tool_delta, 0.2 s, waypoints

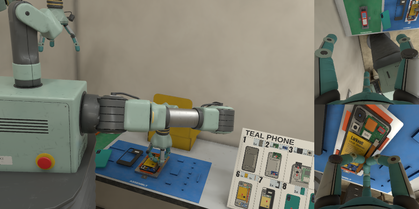R 55 640 1036, -3 100 -1, 94 2 -35, 4, tips 0 -13 133, 5 4 131, -9 5 131. L -398 171 1111, 0 100 0, 100 0 7, 142, tips 0 82 147, 71 -41 147, -71 -41 147. Base. Camera 666, 2 33 94, 100 -7 0

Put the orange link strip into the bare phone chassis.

R503500502508495503496t500503498i498497498m502499499 L500500500 B500500500
